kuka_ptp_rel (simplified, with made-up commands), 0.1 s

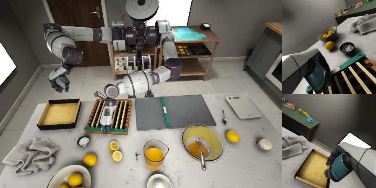R joints 158 67 -120 104 75 -115 123, 650 -538 259, 1 0 -100, -11 -99 0, 15, tips 22 40 153, 30 75 154, 6 76 155. L joints 115 -1 -91 72 -127 72 -111, 823 -286 53, 0 -1 -100, -98 19 0, 0, tips 24 -48 133, 28 -65 135, 9 -55 86. Torso joints 424. Base. Camera 1414 -140 913, -71 8 -70, 10 99 0

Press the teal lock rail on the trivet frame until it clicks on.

L: PTP_REL {A1 -0.13, A2 0.01, A3 -0.09, A4 -0.11, A5 -0.09, A6 -0.17, A7 -0.03}
